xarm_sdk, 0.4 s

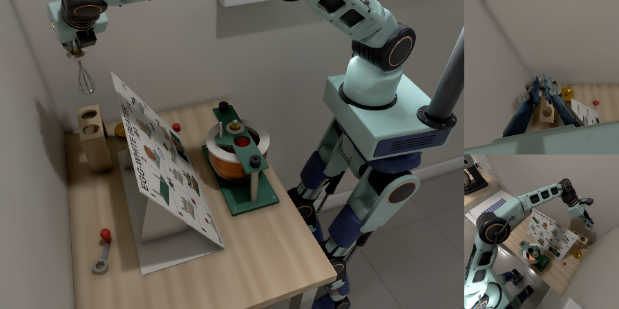R 738 -150 352, 28 -72 -64, -93 -36 0, 13. Base. Camera 574 720 758, -17 -70 -69, -97 24 0
arm.set_servo_cartesian([737.8, -150.4, 352.2, -179.6, -50.1, -69.4])
arm.set_gripper_position(79)
base.move(0.0, 0.0, 0.0)

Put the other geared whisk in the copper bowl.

arm.set_servo_cartesian([688.6, -108.6, 423.5, -180.1, -49.9, -61.9])
arm.set_gripper_position(3)
